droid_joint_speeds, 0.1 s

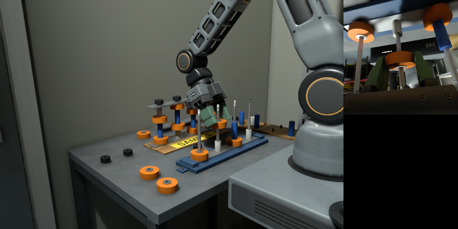R joints -8 18 121 5 74 5, 335 51 970, -54 1 -84, 0 -100 0, 46. Torso joints 506. Base. Camera -170 634 1182, 75 -62 -25, -64 -77 -3

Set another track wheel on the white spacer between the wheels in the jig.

[0.02, 0.25, 0.05, 0.00, -0.30, -0.04, 0.61, 0.000, 0.000, 0.000, 0.00]
